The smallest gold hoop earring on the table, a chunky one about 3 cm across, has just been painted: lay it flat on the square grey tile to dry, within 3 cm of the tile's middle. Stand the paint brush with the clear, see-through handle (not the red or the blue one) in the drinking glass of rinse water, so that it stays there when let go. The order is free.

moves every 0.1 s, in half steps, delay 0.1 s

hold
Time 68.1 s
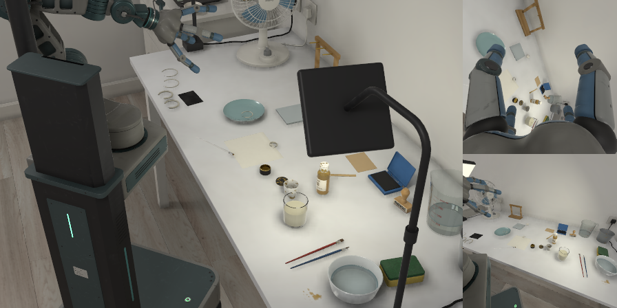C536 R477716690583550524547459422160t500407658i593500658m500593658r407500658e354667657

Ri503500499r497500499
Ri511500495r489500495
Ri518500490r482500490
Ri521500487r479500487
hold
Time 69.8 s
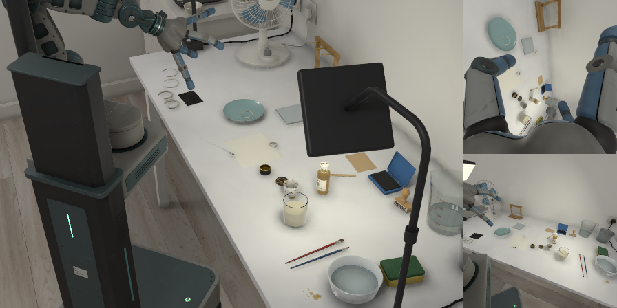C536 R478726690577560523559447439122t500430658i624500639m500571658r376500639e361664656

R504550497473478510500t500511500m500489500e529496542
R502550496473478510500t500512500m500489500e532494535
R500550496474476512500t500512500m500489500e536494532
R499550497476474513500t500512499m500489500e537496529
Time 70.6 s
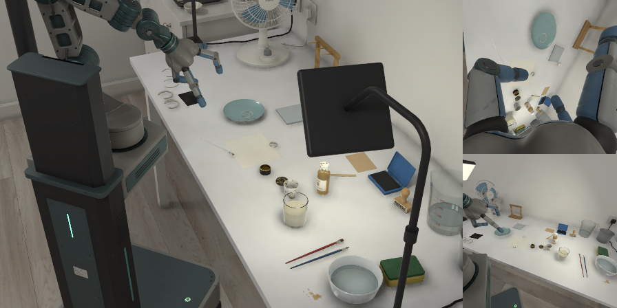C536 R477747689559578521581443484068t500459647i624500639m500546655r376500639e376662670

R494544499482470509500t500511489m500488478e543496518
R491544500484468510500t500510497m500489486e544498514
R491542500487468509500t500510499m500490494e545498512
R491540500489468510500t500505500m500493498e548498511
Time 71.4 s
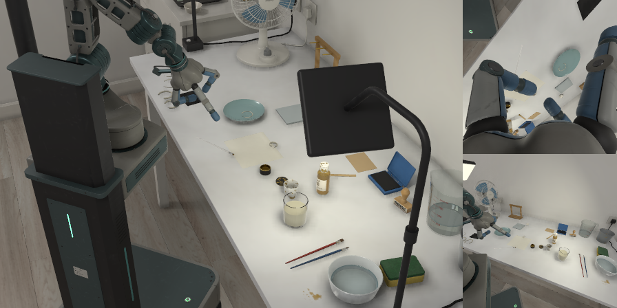C536 R473767688534590526583458537023t500480627i624500639m500522627r376500639e396661674

R497564501483492518500t500501500m500499500
R497570501481498522500t500502499m500498499
R498574499481500522500t500502498i496500503m500496497r504500503
R498574499481500522500t500499500i500500499m500499500r499500499
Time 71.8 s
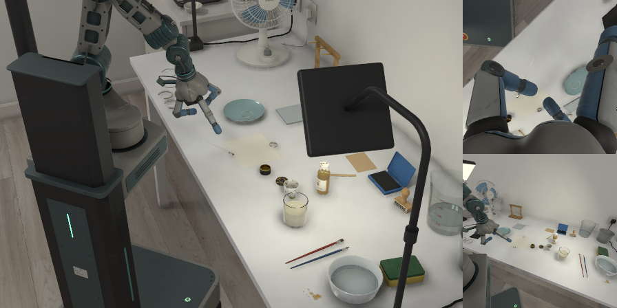C536 R471782688518597516586477546020t500482627i624500639m500521627r376500639e411663675

R497568501481500522500i501500499r499500499
R497562501483500518500
R500548500487500514500m500500501
R500530500491500509500m500500501
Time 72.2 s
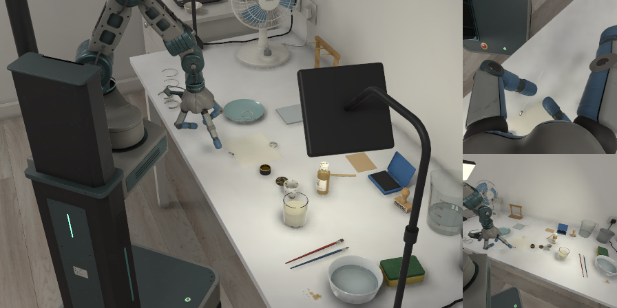C536 R471796688503600503587496548020t500481627i624500638m500520627r376500638e428669680

R498514499496500505500
hold
R500502500
hold
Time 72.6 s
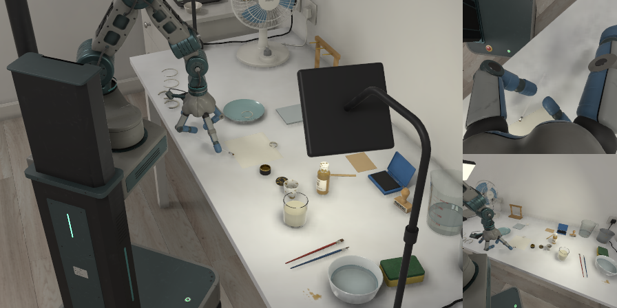C536 R470799688500600500588500548020t500481627i624500638m500520627r376500638e434672683

R500500500
R500502500500502500500
R500506500500504500500
R501510498500506500500
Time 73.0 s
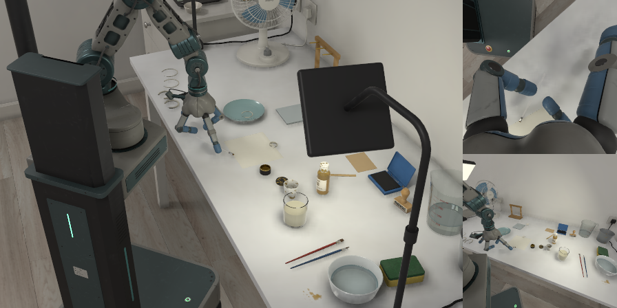C536 R470799688500600500588500548020t500481627i624500638m500520627r376500638e434672683

R501510498500506500500
R501510498500504500500
R500510500500502500500
R500512500
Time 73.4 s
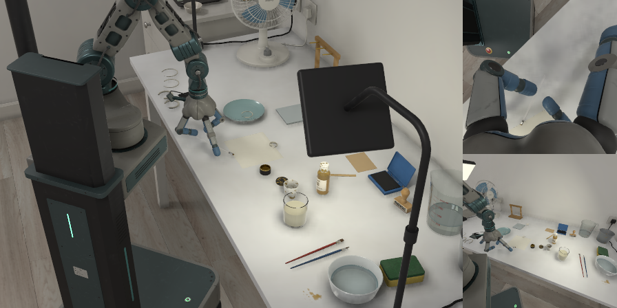C536 R471802687500600500590500544020t500481627i624500638m500520627r376500638e436673683

R500512500
R500512500
R500510500
R500510500
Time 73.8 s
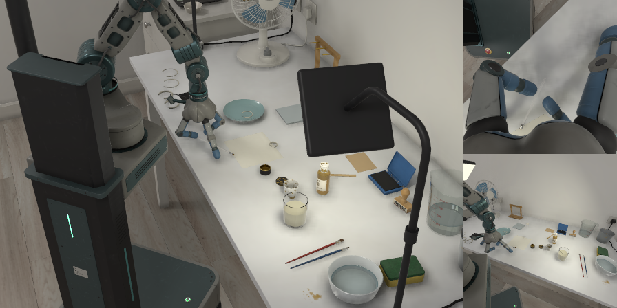C536 R470804687500600500590500544020t500481627i624500638m500520627r376500638e438675683

R500512500
R500512500
R500512500
R500498500
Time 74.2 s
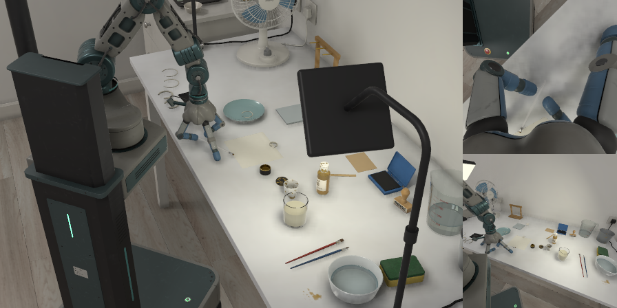C536 R471806687500600500590500544020t500481627i625500637m500520627r375500637e440676683

Ri498500502
Ri498500502r502500502
Rr501500501
Ri499500501
Ri499500500
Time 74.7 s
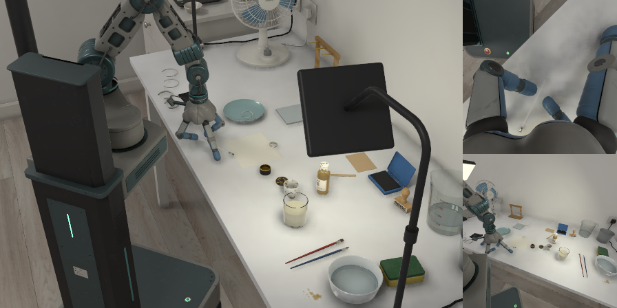C536 R471806687500600500590500544020t500481627i625500637m500520627r375500637e439676683

R500502500500498500500i499500501
R500504500500494500500
R500508500500488500500
R500510500500484500500
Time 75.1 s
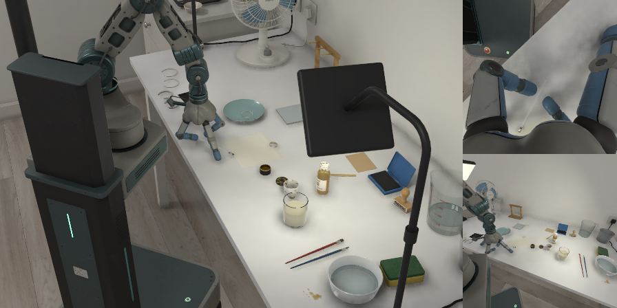C536 R471806687500600500589500546020t500481627i625500637m500520627r375500637e439676683

R500512500500482500500i498500501
R500514500500482500500i498500502
R499514502500482500500i495500504r505500505
R499514502499482502500i492500507r507500506
